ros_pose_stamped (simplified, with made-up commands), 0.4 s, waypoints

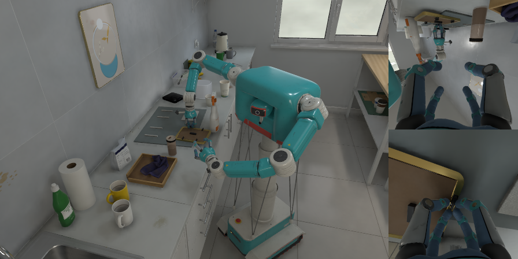R 288 -441 883, 0 0 -100, -98 -21 0, 13, tips 0 -18 123, 14 0 123, 0 8 120, -12 0 121. L 462 -51 1015, -18 -98 0, 70 -13 -71, 60, tips 0 37 123, 37 0 123, 0 -37 123, -37 0 123. Base. Camera 1083 966 1852, -43 -74 -53, -85 53 -5
right_pose: {position: {x: 0.2880, y: -0.4411, z: 0.8832}, orientation: {x: 0.778, y: -0.628, z: 0.001, w: 0.001}}
right_gripper: {position: 0.0126}
right_thumb: {thumb_x: 0.0000, thumb_y: -0.0180, thumb_z: 0.1230}
right_index: {index_x: 0.0140, index_y: 0.0000, index_z: 0.1226}
right_middle: {middle_x: 0.0000, middle_y: 0.0080, middle_z: 0.1197}
right_ring: {ring_x: -0.0123, ring_y: 0.0000, ring_z: 0.1213}
left_pose: {position: {x: 0.4615, y: -0.0506, z: 1.0146}, orientation: {x: 0.327, y: 0.627, z: -0.675, w: 0.212}}
left_gripper: {position: 0.0602}
left_thumb: {thumb_x: 0.0000, thumb_y: 0.0368, thumb_z: 0.1229}
left_index: {index_x: 0.0366, index_y: 0.0000, index_z: 0.1232}
left_middle: {middle_x: 0.0000, middle_y: -0.0367, middle_z: 0.1230}
left_ring: {ring_x: -0.0365, ring_y: 0.0000, ring_z: 0.1233}
base: {forward: 0.0000, left: 0.0000, turn_left: 0.000}

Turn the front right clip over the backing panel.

right_pose: {position: {x: 0.2921, y: -0.4317, z: 0.9024}, orientation: {x: 0.694, y: -0.720, z: 0.001, w: 0.002}}
right_gripper: {position: 0.0385}
right_thumb: {thumb_x: 0.0000, thumb_y: -0.0259, thumb_z: 0.1234}
right_index: {index_x: 0.0256, index_y: 0.0000, index_z: 0.1230}
right_middle: {middle_x: 0.0000, middle_y: 0.0254, middle_z: 0.1230}
right_ring: {ring_x: -0.0257, ring_y: 0.0000, ring_z: 0.1224}
left_pose: {position: {x: 0.4613, y: -0.0505, z: 1.0147}, orientation: {x: 0.327, y: 0.626, z: -0.675, w: 0.212}}
left_gripper: {position: 0.0603}
left_thumb: {thumb_x: 0.0000, thumb_y: 0.0369, thumb_z: 0.1227}
left_index: {index_x: 0.0368, index_y: 0.0000, index_z: 0.1229}
left_middle: {middle_x: 0.0000, middle_y: -0.0371, middle_z: 0.1230}
left_ring: {ring_x: -0.0370, ring_y: 0.0000, ring_z: 0.1229}
base: {forward: -0.0001, left: 0.0000, turn_left: 0.000}
